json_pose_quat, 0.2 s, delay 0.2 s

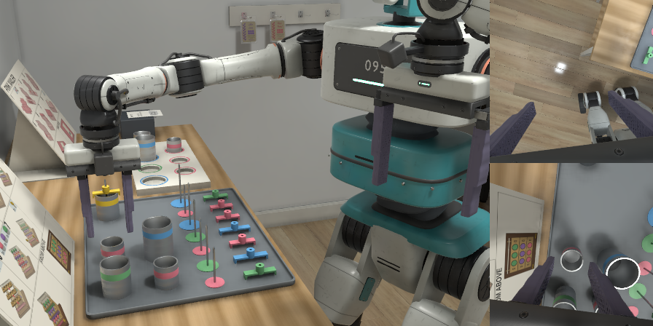R 591 -256 882, 0 0 -100, -91 41 0, 60. L 362 247 1056, 0 0 -100, 0 -100 0, 128. Base. Camera 991 606 1351, -61 -71 -35, -76 65 -1
{"right": {"position": [0.591, -0.256, 0.882], "rotation": [0.000, -0.542, 0.840, -0.001], "gripper": 0.060}, "left": {"position": [0.362, 0.247, 1.056], "rotation": [0.000, -1.000, 0.000, 0.000], "gripper": 0.128}, "base": [0.000, 0.000, 0.000]}

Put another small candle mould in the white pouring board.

{"right": {"position": [0.590, -0.258, 0.856], "rotation": [0.000, -0.543, 0.840, 0.000]}}
